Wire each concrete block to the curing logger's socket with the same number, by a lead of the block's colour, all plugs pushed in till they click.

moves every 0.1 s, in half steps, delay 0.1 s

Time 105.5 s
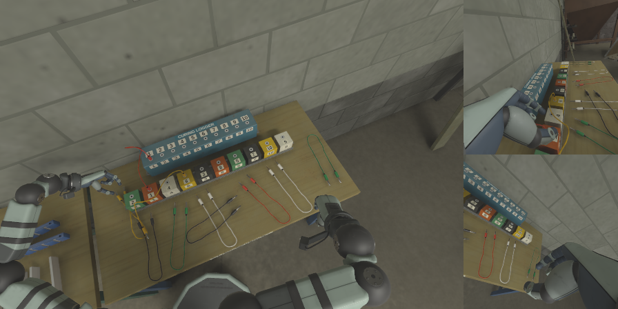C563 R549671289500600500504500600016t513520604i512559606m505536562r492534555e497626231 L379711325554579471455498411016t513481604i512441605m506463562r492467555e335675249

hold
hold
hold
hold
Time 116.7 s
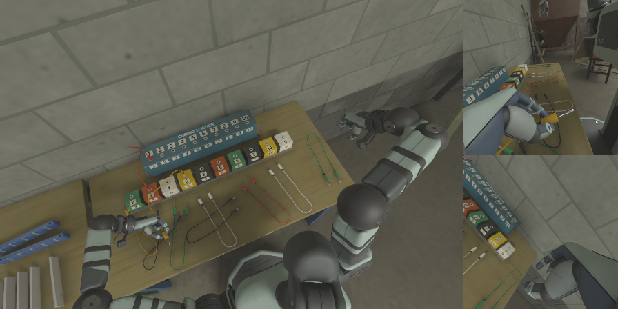C563 R582671354500600500462500593016t513520604i512559606m505536562r492534555e558626280 L424732286550574455433500425003t512472604i514450605m506463554r492464548e405672231

hold
hold
hold
hold
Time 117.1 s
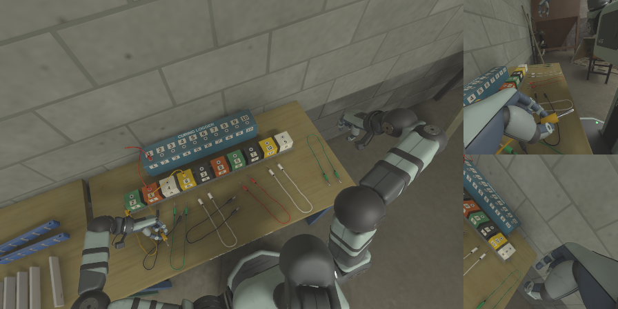C563 R581671353500600501462500593016t513520604i512559606m505536562r492534555e558626280 L423732285550574456433500425003t512472604i514450605m506463554r492464548e405672231

hold
hold
L504472506
L508442516502500501500
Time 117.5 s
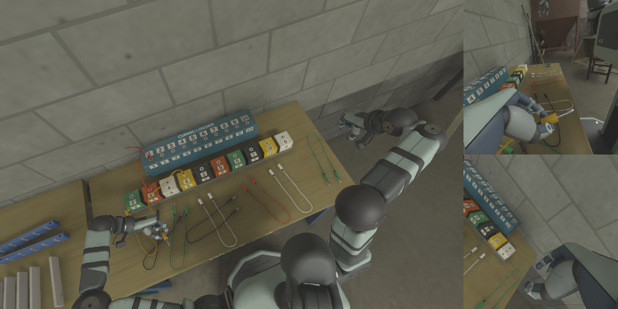C563 R581671354500600501462500593016t513520604i512559606m505536562r492534555e558626280 L423732286550574455433500425003t512472604i514450605m506463554r492464548e405671231

L517420533507500509500
L524414547515502517500
L527416554521502522500
L527420556525502523500
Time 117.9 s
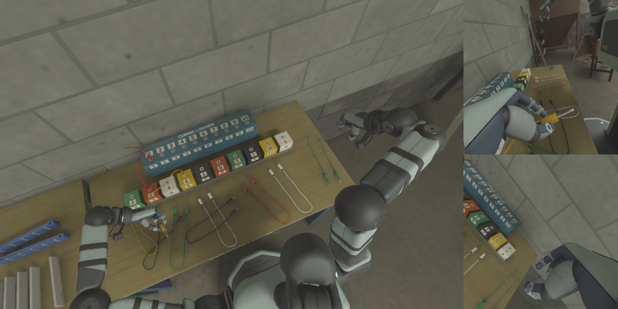C563 R582671354500600501462500593016t513520604i512559606m505536562r492534555e558626280 L426714296542583463433500426003t512472604i514450605m506463554r492464548e409663232

L526422558526502526500
L526424558528502527500
L528424559528502527500
L528426559526500526500
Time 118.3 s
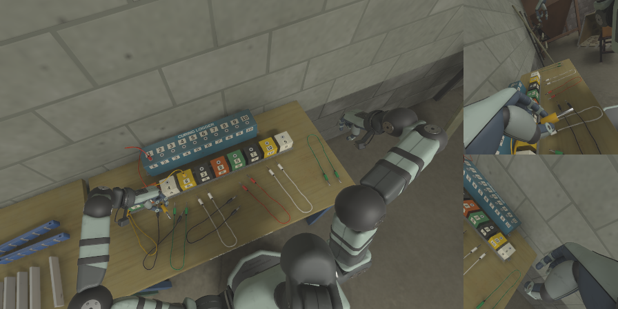C563 R581671354500600501462500593016t513520604i512559606m505536562r492534555e558626280 L430700308526594477431502427003t512472604i514450605m506463554r492464548e414655235

L528428559526500526500
L528428559528502527500
L528430559527502528500
L527432561525502528500e544468535
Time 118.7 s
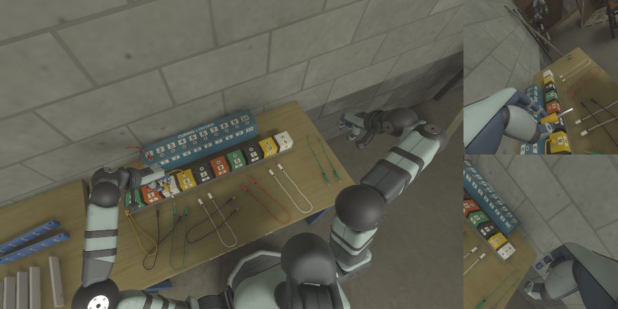C563 R582671354500600501462500593016t513520604i512559606m505536562r492534555e558626280 L435685321507600496430502428003t512472604i514450605m506463554r492464548e422646240

L529438566526502526500
L530448570526502526500
L532454576528500527500t501492498i501507498
L533462578528500527500t501491498i501508498m500499499
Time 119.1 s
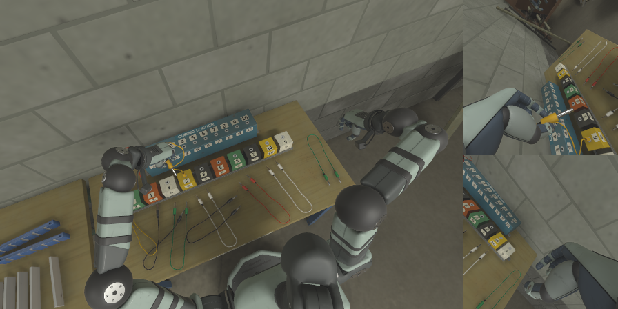C563 R582671354500600501462500593016t513520604i512559606m505536562r492534555e558626280 L440673337488598515429501430003t512472604i514450605m506463554r492464548e432641248

L533472583528502527500t501489497i501510497r500500499
L532482585526502526500t501488496i501512496
L534494587526502526500t501487496i502513495m500500499
L534504587528502527500t502486495i503514494
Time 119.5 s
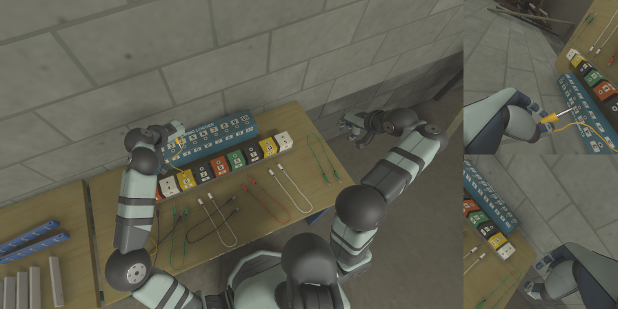C563 R582671354500600501462500593016t513520604i512559606m505536562r492534555e558626280 L447668358468588535427501431003t512471604i513450605m506462553r492464547e442639258

L530518586528502527500
L527532582528502527500i502514495
L523550576526502526500
L517566570523500522500
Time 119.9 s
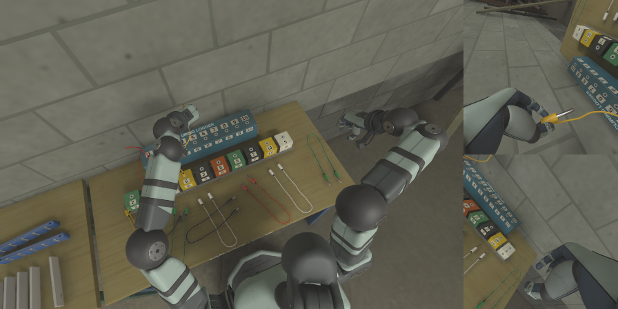C563 R582671354500600501462500593016t513520604i512559606m505536562r492534555e558626280 L453674377453572551426500432002t512471604i514451605m506462553r492464547e447643267

L511582563515500515500e503548551
L505592556508500506500
L500598548t501488496i502512495
L497602540502500501500t500493498i501508497
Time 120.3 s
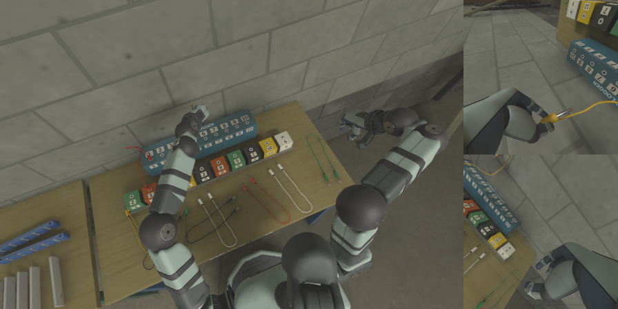C563 R582671354500600501462500593016t513520604i512559606m505536562r492534555e558626280 L454690389448565556426500432002t512471604i513451605m506462553r492464547e448654278

L497602533t500494499i501506498
L499604530m500500501r500500501
L498604527
L497604523t501493498
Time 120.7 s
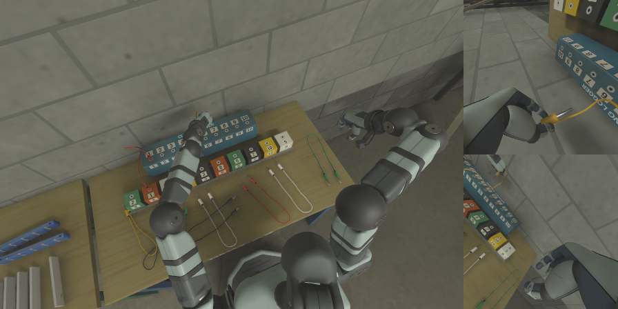C563 R582671354500600501462500593016t513520604i512559606m505536562r492534555e558626280 L454715397448564556426499433003t512472605i513450605m506463553r492464548e449666286

L498598516e501572529
L499586508
L497564501
L499546497
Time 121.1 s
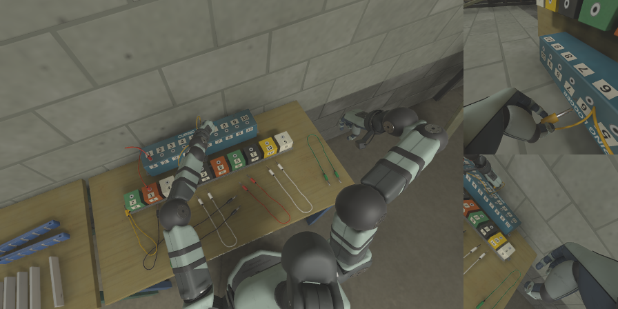C563 R582671354500600500462500593016t513520604i512559606m505536562r492534555e558626280 L454733400448564556426499432003t512472605i513450605m506463554r492464548e449678290

L501524498
hold
hold
L500498496
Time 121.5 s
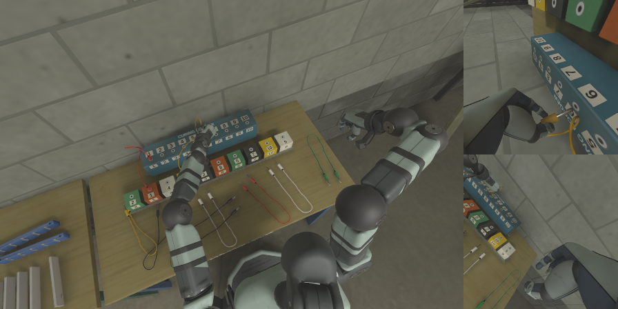C563 R582671354500600501462500593016t513520604i512559606m505536562r492534555e558626280 L454737400448564556426500433003t512472605i513450605m506463554r492464548e449680291

hold
L500504494506500502500
L504510491511500505500
L503510493509500504500
L500506494
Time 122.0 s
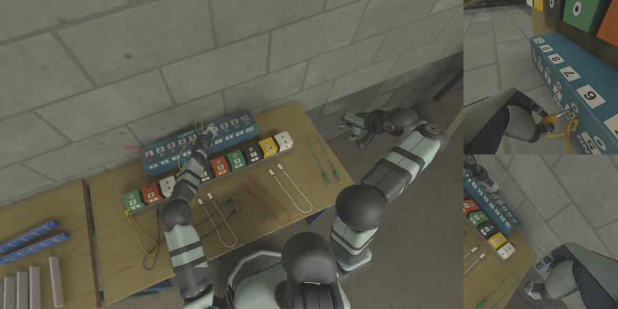C563 R582671354500600500462500593016t513520604i512559606m505536562r492534555e558626280 L454739399447560559426501433003t512472605i513450605m506463554r492464548e448680290

L500506496
L499508497
L499508497
L499506497
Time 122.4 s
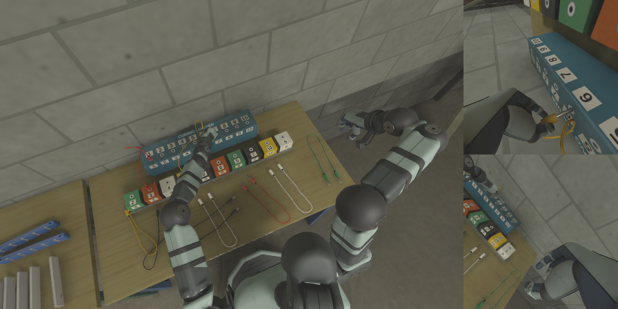C563 R582671354500600500462500593016t513520604i512559606m505536562r492534555e558626280 L454740399447560560426501433003t512472605i513450605m506462554r492464548e448681290

hold
Lt502492498i502508498
Lt502491497i502510497
Lt503489496i502511496r500500499
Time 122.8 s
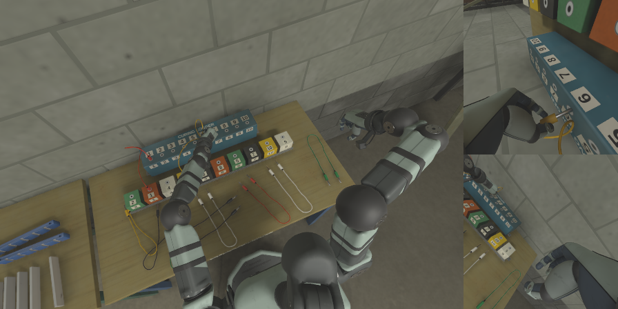C563 R582671354500600501462500593016t513520604i512559606m505536562r492534555e558626280 L454741399447560560426502433003t511472604i514450605m506462554r492464548e448681291

Lt503488496i502514495m500500499
L500496496t503487495i502515494
L500490496
L499484497
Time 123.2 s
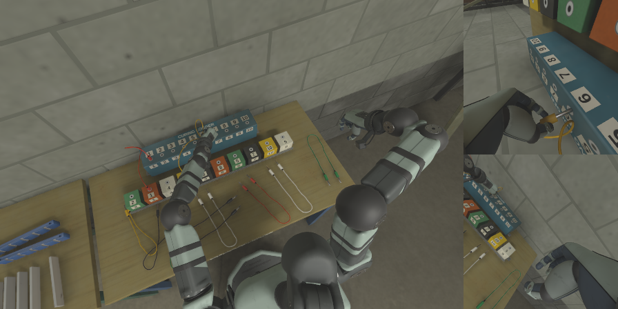C563 R582671354500600500462500593016t513520604i512559606m505536562r492534555e558626280 L454740399447560560426501433002t511471604i514451605m506462553r492464547e448681290

L499480497t502491498i501510497
Lt501494499i501506498
L500494496m500500501
Lr500500501
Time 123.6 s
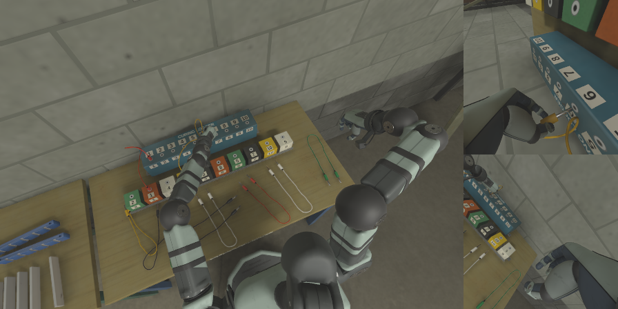C563 R582671354500600501462500593016t513520604i512559606m505536562r492534555e558626280 L454738399447560560426501433003t512472604i513451605m506463553r492464547e448679290

hold
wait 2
L500498496
L499498493
hold
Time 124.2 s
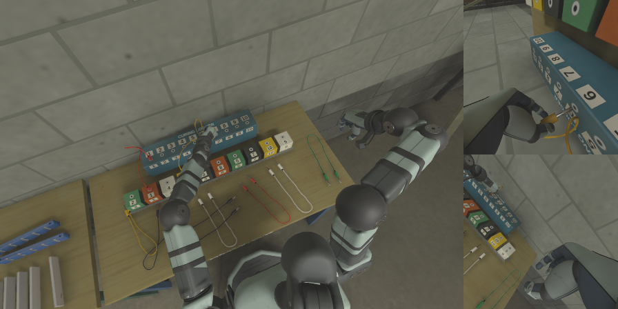C563 R582671354500600500462500593016t513520604i512559606m505536562r492534555e558626280 L454738399447560560426501433003t512472605i513451605m506463554r492464548e448679290

hold
hold
L502502501513500505500
L503508503523500512500
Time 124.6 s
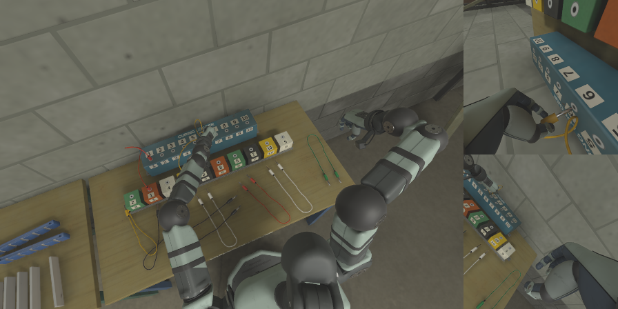C563 R582671354500600501462500593016t513520604i512559606m505536562r492534555e558626280 L454738399446557562426503433003t512472605i513451605m506463554r492464548e447679290

L502508501518500509500
L501504498
L500504496
L500508496
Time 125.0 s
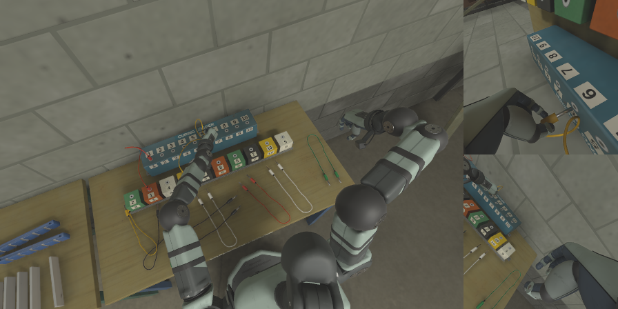C563 R582671354500600500462500593016t513520604i512559606m505536562r492534555e558626280 L454739400444550566426505433003t512472605i513451605m506463554r492464548e447681290

L499508497
L499506497
hold
hold
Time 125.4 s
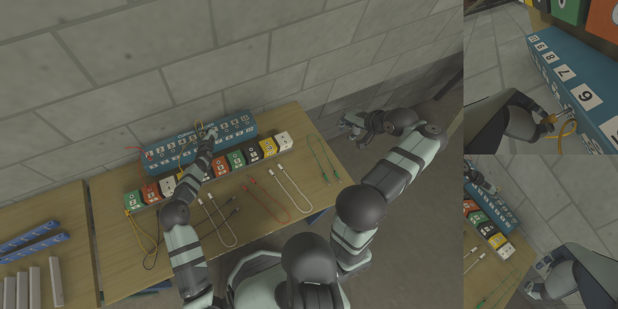C563 R582671354500600501462500593016t513520604i512559606m505536562r492534555e558626280 L454741400444550566426505433003t511472605i513450605m506463554r492464548e447682290

L499502497t502492498i501508498
Lt502490497i501509497
Lt503489496i502511496r500500499
Lt503487496i502513495m500500499
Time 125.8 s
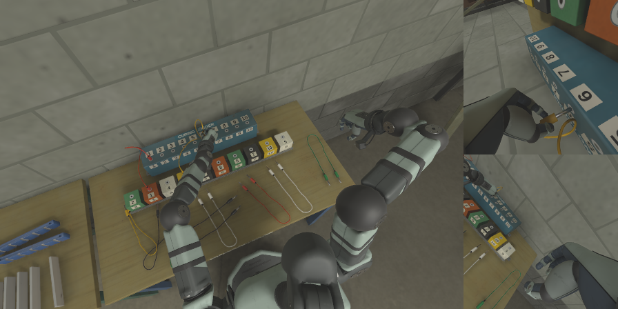C563 R582671354500600501462500593016t513520604i512559606m505536562r492534555e558626280 L454741400444550566426505433003t511471604i513450605m506463554r492464548e447682290

L500494496t503486495i502515494
L500488496
L499486497t503488496i502512496
L499488497t502493498i502507498
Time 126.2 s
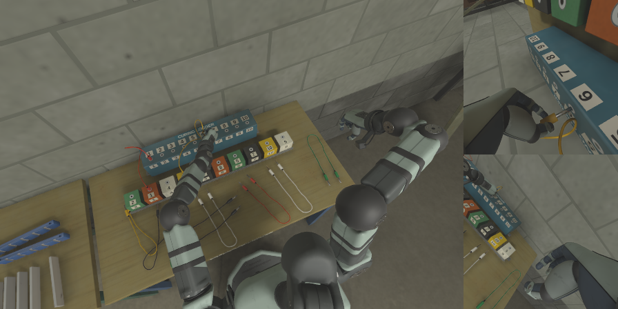C563 R582671354500600500462500593016t513520604i512559606m505536562r492534555e558626280 L454740399444550566426504433002t512471604i513451605m506463553r492464547e447681290

Lt501494498i501506498
Lm499500501r500500501
hold
hold
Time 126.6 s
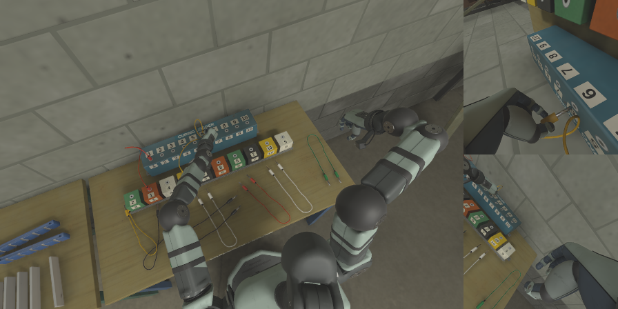C563 R582671354500600501462500593016t513520604i512559606m505536562r492534555e558626280 L454739399444550566426505433003t512472604i513450605m505463553r492464548e447680290

L500500500508500506500e500514504
L500504500514500512500
L501504498511500509500
L501500498
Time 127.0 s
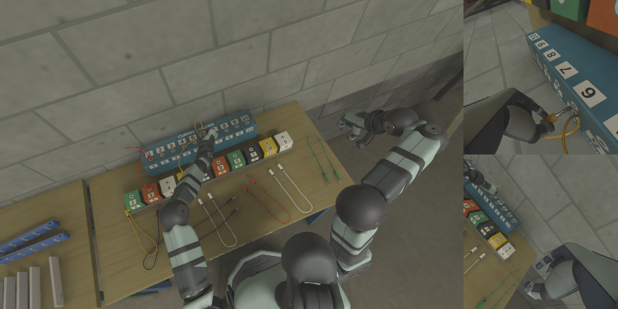C563 R582671354500600501462500593016t513520604i512559606m505536562r492534555e558626280 L454739400441543569426505433003t512472604i513450605m505463554r492464548e447682290

L501502498
L499506497
L499508497
L499508497
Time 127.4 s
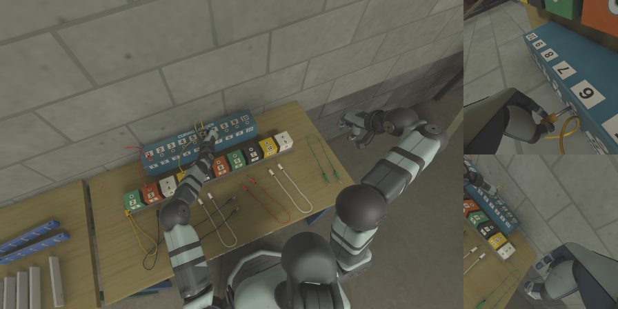C563 R582671354500600500462500593016t513520604i512559606m505536562r492534555e558626280 L454740400441542569426505433003t512472604i513450605m505463554r492464548e447683291

hold
hold
hold
L499500493508500501500t500492498i501508497
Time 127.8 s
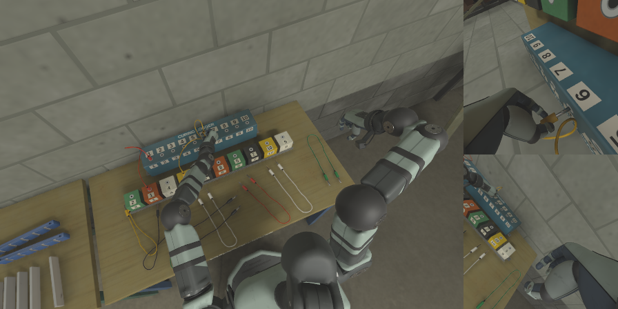C563 R582671354500600500462500593016t513520604i512559606m505536562r492534555e558626280 L454741400441542569426505433003t512472604i513450605m505463554r492464548e447684291

L500504489516500502500i501509497
L499512491r500500499
L500514496506500502500m500500499
L499516497502500501500t501491497
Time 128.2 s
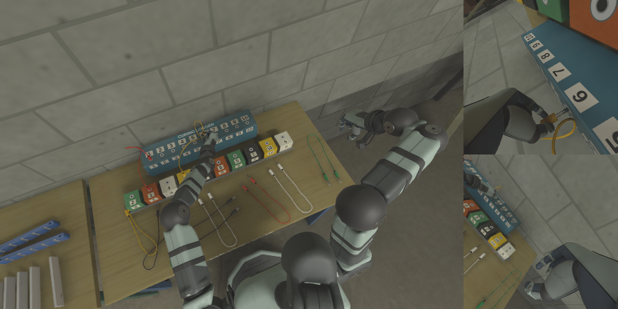C563 R582671354500600501462500593016t513520604i512559606m505536562r492534555e558626280 L454743399441536572425509434003t511472604i513451605m505463553r492464547e447686291

L501516498
L500518496t503490497i502511496
L500520496t503488496i502513495
Lt505486496i503515495
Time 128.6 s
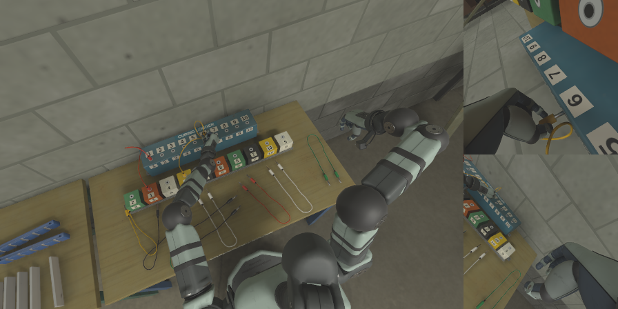C563 R582671354500600501462500593016t513520604i512559606m505536562r492534555e558626280 L455745399441535572425510434002t510471604i513451605m505463553r492464547e447688291

Lt505484495i503516494
L499506497t505482494i503517493
Lt505481493i503519492
hold
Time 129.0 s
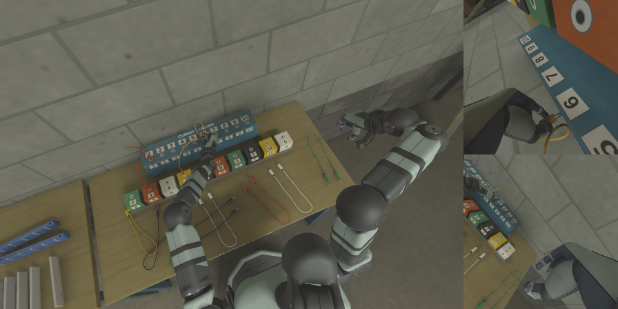C563 R582671354500600501462500593016t513520604i512559606m505536562r492534555e558626280 L455746399441535572426510434001t509471604i513451605m505463553r492464547e447688291

L497502497t505486496i503513495m500500502r500500502
L497496497t504497499i501503499m500501506r500502505
Lt504504500i500495500m500502507r500501506
L499496497498500499500t503505500i499495500m500500507
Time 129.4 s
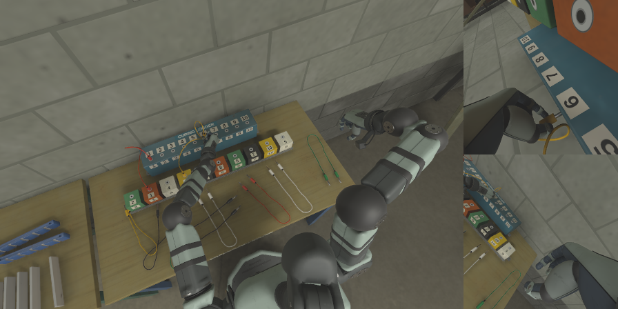C563 R582671354500600500462500593016t513520604i512559606m505536562r492534555e558626280 L455745399441536572425509434003t511472604i514450605m505464557r492466551e447688291

L498488499489500495500t502505501i498495500m500500504r500501504e494496498
L497478503479500489500i499497500m500499503r500501503
L495474502473500487500t500501500i499499500
L497476501473500487500
